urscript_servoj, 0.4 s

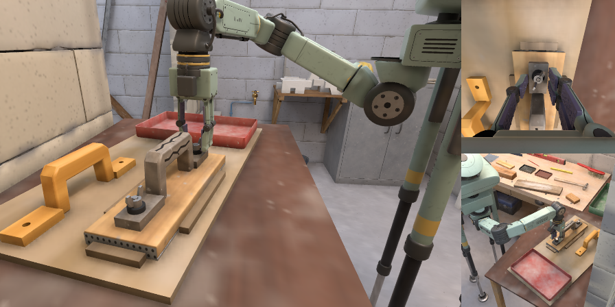R joints 7 115 -85 95 -65 92 166, 587 355 974, 1 0 -100, -97 -24 0, 38. Torso joints 618. Base. Camera 266 811 1169, 42 -82 -38, -88 -47 2
servoj([0.1185, 2.0074, -1.4886, 1.6587, -1.1337, 1.6114, 2.8920])
rq_move(174)
set_torso([0.618])
set_base([0.000, 0.000, 0.0000])

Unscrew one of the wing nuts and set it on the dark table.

servoj([0.1123, 1.9456, -1.4332, 1.6582, -1.1873, 1.6672, 2.4105])
rq_move(254)
